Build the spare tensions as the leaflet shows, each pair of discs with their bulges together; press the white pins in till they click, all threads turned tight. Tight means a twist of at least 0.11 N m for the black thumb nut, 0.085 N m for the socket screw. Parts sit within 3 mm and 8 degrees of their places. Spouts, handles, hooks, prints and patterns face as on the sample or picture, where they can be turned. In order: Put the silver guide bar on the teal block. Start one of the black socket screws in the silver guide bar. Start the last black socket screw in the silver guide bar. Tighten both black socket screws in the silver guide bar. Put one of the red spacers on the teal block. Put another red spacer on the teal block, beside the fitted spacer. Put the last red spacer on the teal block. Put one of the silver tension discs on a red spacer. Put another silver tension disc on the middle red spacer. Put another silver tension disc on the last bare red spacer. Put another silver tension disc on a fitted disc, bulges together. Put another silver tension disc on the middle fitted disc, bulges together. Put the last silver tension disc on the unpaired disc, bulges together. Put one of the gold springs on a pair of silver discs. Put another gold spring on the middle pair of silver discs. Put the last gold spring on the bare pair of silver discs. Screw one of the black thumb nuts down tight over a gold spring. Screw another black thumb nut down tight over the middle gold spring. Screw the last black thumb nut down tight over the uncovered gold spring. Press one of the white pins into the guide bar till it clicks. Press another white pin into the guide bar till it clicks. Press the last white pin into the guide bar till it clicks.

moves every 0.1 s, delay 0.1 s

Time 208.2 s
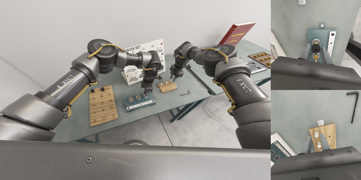C554 R583651388500600500530500405029e586558329 L522646349500600500518500402037e469554330

L500500500500446500500e500501499
L500500500500465500500
L500500500500487500500
hold
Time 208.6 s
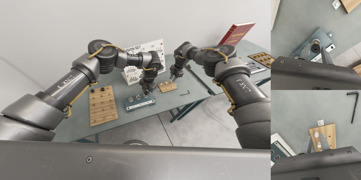C554 R583651388500600500530500405029e586559329 L522646349499600500578500437037e469554330

hold
L500500499500500500463
hold
hold
hold
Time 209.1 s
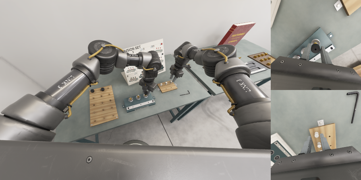C554 R583651388500600500530500405029e586559329 L522646349499600500580501439029e469555330

L500499499500504499500
L500499499500524499500
L500499499500546500500e503485499
L500499499500557500500
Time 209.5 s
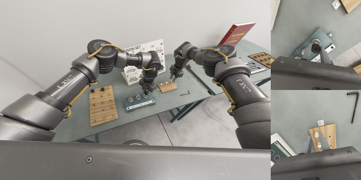C554 R583651388500600500530500405029e586559329 L522646349500600500571500429029e469554330

L500500499500558500500
L500500500500558501500
L500500500500559501500e504493499
L500500500501559500500e500497500
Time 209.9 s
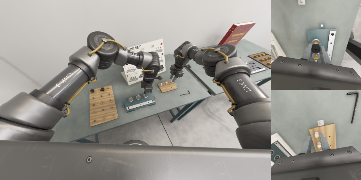C554 R583651388500600500530500405029e586558329 L522646349500600500495500400029e471547330

L500500500501559500500e498499501
L500500500501559500500e498500501
L500500500501559500500e501500499
L500500500500559500500e499499501
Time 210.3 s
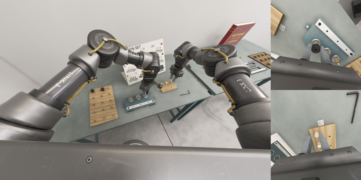C554 R583651388500600500530500405029e586558329 L522646349500600500421500438029e471546329

L500500500500559500500e499499501
L500500501501558500500e499502500
L501500501501558500500e499500501
L501500500501558500500e500499500
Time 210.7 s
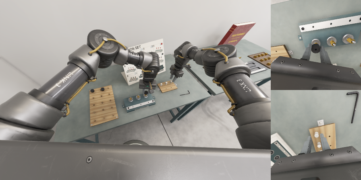C554 R583651388500600500530500405029e586558329 L522646349500600500402500519029e471547330

L501500500500559500500e501498500
L501500500500559500500e500502500
L501500500500559500500e499501501
L501500500501559500500e500500500
